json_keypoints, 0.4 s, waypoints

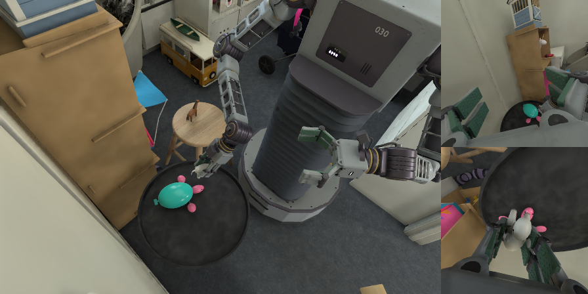R 536 -196 610, 49 -24 -84, 44 90 0, 39. L 482 85 990, 58 -81 -11, -81 -58 3, 112. Camera 901 147 1527, -44 -33 -83, -69 72 8
{"right": {"points": [477.8, -168.1, 711.2, 523.3, -222.8, 610.2, 549.3, -169.9, 610.4]}, "left": {"points": [412.9, 182.0, 1003.0, 428.4, 46.3, 991.9, 535.7, 123.2, 987.7]}}

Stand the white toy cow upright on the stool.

{"right": {"points": [364.9, -264.0, 707.2, 399.1, -322.6, 605.8, 427.9, -289.0, 605.7]}, "left": {"points": [412.9, 181.6, 1003.0, 428.5, 46.0, 991.9, 535.7, 122.9, 987.7]}}
